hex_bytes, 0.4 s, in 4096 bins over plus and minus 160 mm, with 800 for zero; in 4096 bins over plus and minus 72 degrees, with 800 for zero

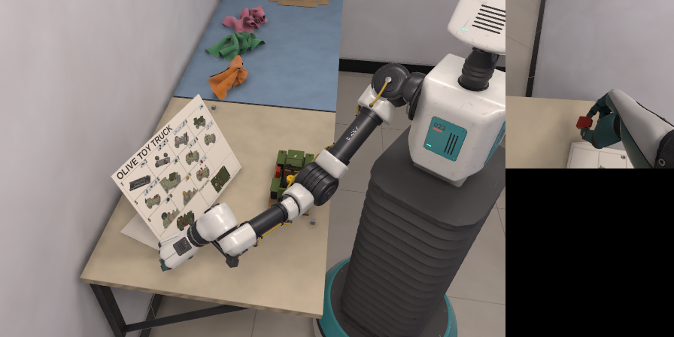R -226 1026 694, -34 85 40, -76 0 -64, 8, tips 15 31 124, 15 64 125, 7 44 66, -10 41 58, -21 40 53. Base. Camera 1877, -1 70 72, 100 1 0

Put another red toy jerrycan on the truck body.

7FC805804800800800FFF80080080080080080080180E7D47F580C7EE7FB80A7F27EC8057FD
